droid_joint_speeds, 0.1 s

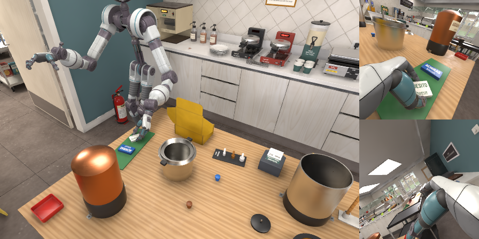R joints 52 4 -29 91 17 -36 72, 866 149 478, 41 87 -27, 89 -31 34, 119, tips 21 -14 152, 30 130 154, 6 130 155. L joints 7 30 20 85 24 -38 64, 644 664 28, 64 -28 -71, -40 -92 0, 31, tips 21 -22 153, 22 -93 154, 9 -53 87. Torso joints 556. Base. Camera 1383 1617 1000, -64 -50 -58, -61 79 0

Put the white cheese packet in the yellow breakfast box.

[0.00, 0.00, 0.00, 0.00, 0.00, 0.00, 0.00, 0.00, 0.000, 0.000, 0.000, 0.000, 0.000, 0.000, 0.000, 0.000, 0.000, 0.00, 0.00, 0.00, 0.02, 0.00, -0.02, 0.01, 0.86, 0.000, 0.000, 0.000, 0.000, 0.000, 0.000, 0.000, 0.000, 0.000, 0.000, 0.000, 0.000, 0.00]
